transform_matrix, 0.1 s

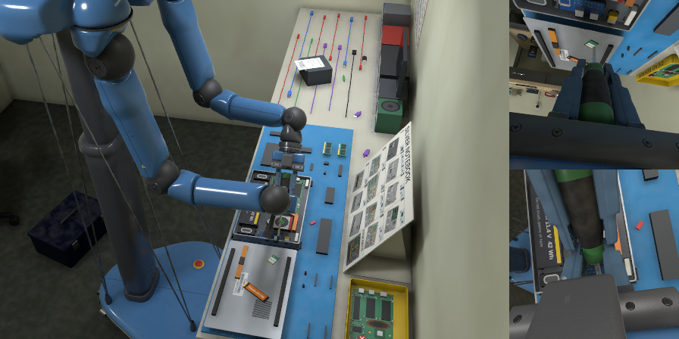R 477 -120 140, 0 66 -75, 100 0 0, 24. L 477 -96 161, 0 -71 -70, 100 0 0, 30. Base. Camera 624 -1194 1259, -15 73 -67, 98 20 -1
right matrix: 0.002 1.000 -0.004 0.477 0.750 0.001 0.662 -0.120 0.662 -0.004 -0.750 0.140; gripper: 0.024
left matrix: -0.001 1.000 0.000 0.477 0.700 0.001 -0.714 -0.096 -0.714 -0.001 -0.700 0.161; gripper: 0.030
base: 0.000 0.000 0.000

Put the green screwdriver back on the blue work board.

right matrix: 0.001 1.000 -0.002 0.477 0.749 0.000 0.663 -0.120 0.663 -0.002 -0.749 0.140; gripper: 0.014
left matrix: -0.001 1.000 -0.001 0.477 0.702 0.000 -0.712 -0.096 -0.712 -0.002 -0.702 0.161; gripper: 0.046
